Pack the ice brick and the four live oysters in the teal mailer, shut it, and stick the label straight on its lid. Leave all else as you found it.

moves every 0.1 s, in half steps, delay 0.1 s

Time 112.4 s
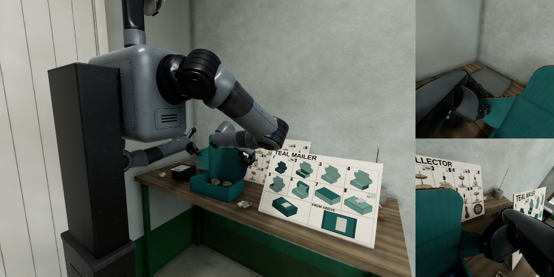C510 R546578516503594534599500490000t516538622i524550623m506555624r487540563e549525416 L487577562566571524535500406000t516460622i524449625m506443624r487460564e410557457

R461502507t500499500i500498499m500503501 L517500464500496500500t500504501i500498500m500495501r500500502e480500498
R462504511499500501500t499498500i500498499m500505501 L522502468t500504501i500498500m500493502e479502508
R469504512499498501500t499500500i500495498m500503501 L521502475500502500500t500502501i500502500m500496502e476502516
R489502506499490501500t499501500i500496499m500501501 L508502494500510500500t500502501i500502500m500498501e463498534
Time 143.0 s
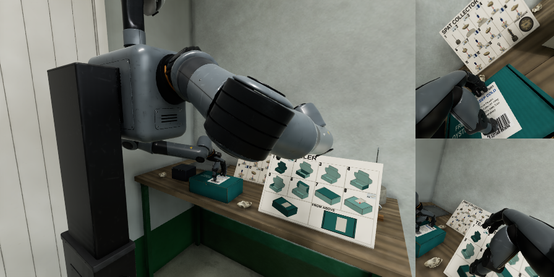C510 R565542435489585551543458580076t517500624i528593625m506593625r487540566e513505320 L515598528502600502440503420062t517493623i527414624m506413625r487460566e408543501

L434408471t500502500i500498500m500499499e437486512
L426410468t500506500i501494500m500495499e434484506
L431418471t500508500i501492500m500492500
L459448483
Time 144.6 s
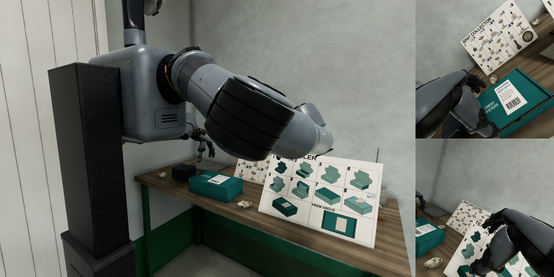C510 R565541435489585551543458580076t517500624i528593625m506593625r487540566e513505320 L497571520502600502440503420088t517506623i528401625m506401624r487460566e391538504

hold
hold
hold
hold
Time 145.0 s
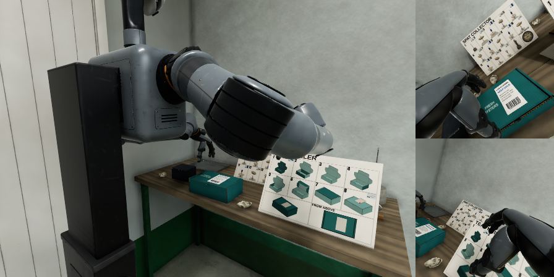C510 R565541435489585551543458580076t517500624i528593625m506593625r487540566e513505320 L497571520502600502440503420088t517506623i528401625m506401624r487460566e391538504

done
